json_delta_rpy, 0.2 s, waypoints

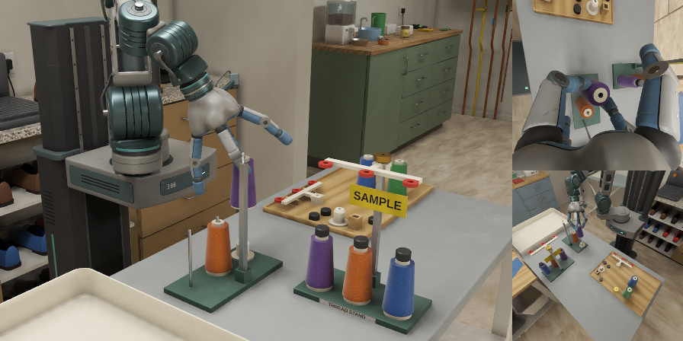R 459 -115 1024, 35 34 -87, 70 -72 0, 35, tips 0 -28 156, 97 0 156, 0 26 157, -97 0 156. Base. Camera 1130 -1015 1398, -55 77 -33, 81 58 1

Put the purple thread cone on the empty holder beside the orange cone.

{"arm": {"position": {"x": 0.0, "y": 0.0, "z": -35.1}, "rotation": {"roll": -0.1, "pitch": 0.0, "yaw": -0.1}, "grip": 0.13, "thumb": {"thumb_x": 0.0, "thumb_y": 13.5, "thumb_z": -5.6}, "index": {"index_x": -0.1, "index_y": 0.0, "index_z": 0.0}, "middle": {"middle_x": 0.0, "middle_y": -22.3, "middle_z": -11.0}, "ring": {"ring_x": -0.5, "ring_y": 0.0, "ring_z": -0.5}}}
